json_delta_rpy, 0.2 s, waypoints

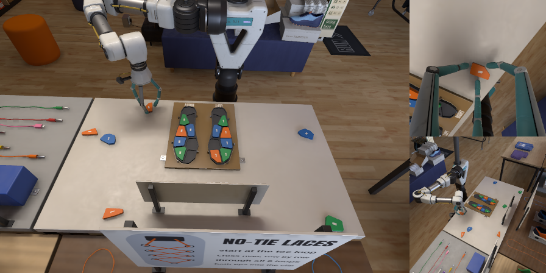R 249 -382 23, 0 0 -100, -100 1 0, 49, tips 0 -31 200, 27 16 199, -27 15 199. Base. Camera 992 -161 733, -63 3 -78, 1 100 3

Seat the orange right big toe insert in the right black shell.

{"arm": {"position": {"x": 0.1, "y": 0.0, "z": -8.6}, "rotation": {"roll": 0.0, "pitch": -0.1, "yaw": 0.0}, "thumb": {"thumb_x": 0.0, "thumb_y": 1.5, "thumb_z": 0.0}, "index": {"index_x": -0.9, "index_y": -0.5, "index_z": 0.0}, "middle": {"middle_x": 0.4, "middle_y": -0.3, "middle_z": 0.9}}, "base": {"forward": 0.1, "left": 0.0, "turn_left": 0.0}}
